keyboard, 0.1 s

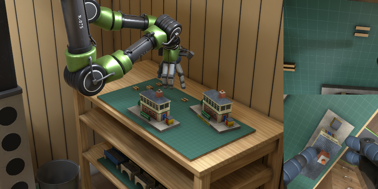R 97 674 1495, -1 100 -4, -26 -4 -96, 39, tips 0 -29 146, 12 28 147, -12 28 147. L 118 770 1729, 0 100 0, 59 0 -81, 126, tips 0 74 145, 12 -73 146, -12 -73 147. Base. Camera 862, -1 44 90, 100 1 0

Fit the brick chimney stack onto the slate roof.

R> d16 r3 s14 e2
